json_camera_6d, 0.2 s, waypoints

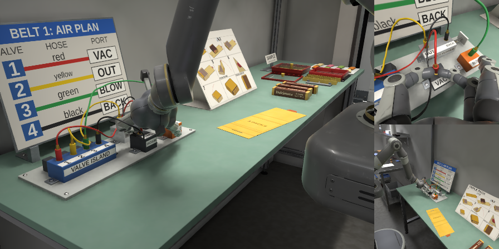R -126 8 983, -36 33 87, 90 -13 42, 5, tips 0 -17 159, 30 104 172, 0 12 160, -30 103 173. Camera 406, 1 -94 -34
{"arm": {"position": [-0.126, 0.008, 0.983], "rotation": [-0.250, -0.936, 0.248, 0.900, -0.130, 0.416], "gripper": 0.005, "thumb": [0.000, -0.017, 0.159], "index": [0.030, 0.104, 0.172], "middle": [0.000, 0.012, 0.160], "ring": [-0.030, 0.103, 0.173]}}

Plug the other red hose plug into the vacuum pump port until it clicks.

{"arm": {"position": [-0.127, 0.006, 0.986], "rotation": [-0.258, -0.929, 0.265, 0.900, -0.131, 0.416], "gripper": 0.018, "thumb": [0.000, -0.023, 0.158], "index": [0.030, 0.124, 0.158], "middle": [0.000, 0.020, 0.159], "ring": [-0.030, 0.123, 0.159]}}
